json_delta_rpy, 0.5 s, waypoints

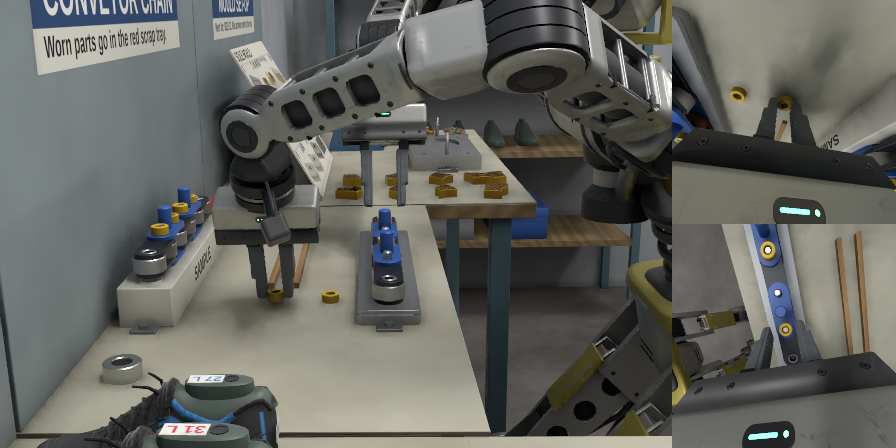R 353 70 85, -1 34 -94, 100 2 0, 32. L 478 248 23, 0 -34 -94, 100 2 -1, 19. Base. Camera 343 1154 326, 7 -97 -25, -100 -6 -3

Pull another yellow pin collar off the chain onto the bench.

{"right": {"position": {"x": -0.3, "y": -0.1, "z": -0.2}, "rotation": {"roll": 0.0, "pitch": -0.1, "yaw": 0.0}}, "left": {"position": {"x": -0.6, "y": 0.1, "z": -6.4}, "rotation": {"roll": -0.1, "pitch": -0.5, "yaw": 0.0}, "grip": 0.29}}
